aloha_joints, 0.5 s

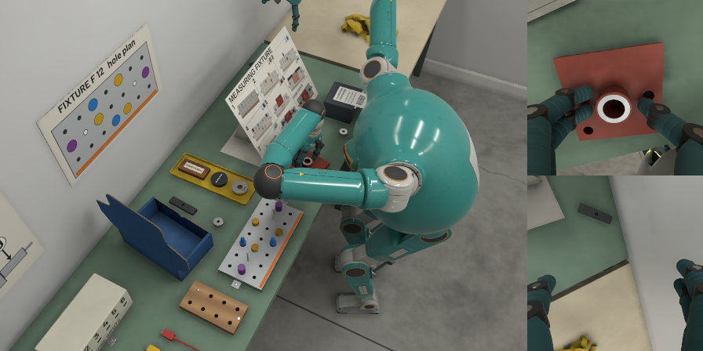R joints 77 123 -28 105 102 -93 53, 424 -515 256, 32 -26 -91, 73 -55 41, 126, tips 0 -75 146, 12 74 147, -12 74 147. L joints 119 37 -74 127 97 -87 161, 301 -12 29, 1 0 -100, -71 -71 -1, 48, tips 0 33 146, 12 -32 147, -12 -32 147. Torso joints 388. Base. Camera 357 1015 1272, 5 -61 -79, -100 -8 -1
[2.082, 0.648, -1.298, 2.225, 1.689, -1.524, 2.814, 0.38, 0.000, 0.033, 0.146, 0.012, -0.032, 0.147, -0.012, -0.032, 0.147, 1.348, 2.154, -0.497, 1.828, 1.782, -1.627, 0.928, 1.00, 0.000, -0.075, 0.146, 0.012, 0.074, 0.147, -0.012, 0.074, 0.147, 0.388, 0.000, 0.000, 0.000]

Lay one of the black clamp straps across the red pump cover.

[2.084, 0.649, -1.295, 2.225, 1.692, -1.526, 2.815, 0.23, 0.000, 0.023, 0.146, 0.012, -0.022, 0.147, -0.012, -0.022, 0.147, 1.370, 2.182, -0.669, 1.815, 1.854, -1.481, 0.701, 0.74, 0.000, -0.057, 0.146, 0.012, 0.051, 0.147, -0.012, 0.051, 0.147, 0.388, 0.000, 0.000, 0.000]
